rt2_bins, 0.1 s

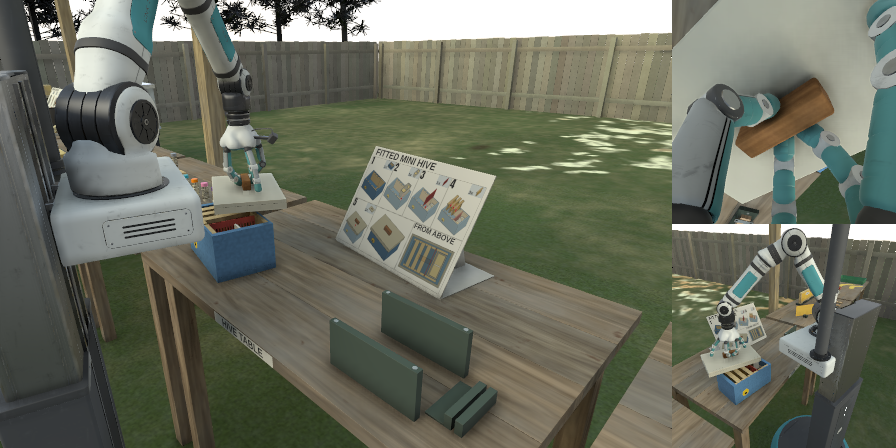R 362 375 204, 0 0 -100, -98 21 0, 19, tips 0 -19 147, 89 -29 145, 10 13 146, -10 14 146, -89 -29 145. Base. Camera 57 -781 529, 42 83 -37, 89 -46 -1

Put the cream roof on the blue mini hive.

0 118 123 127 129 127 143 248 128 128 128 128 128 128 128 128 128 128 128 128 128 128 128 128 128 128
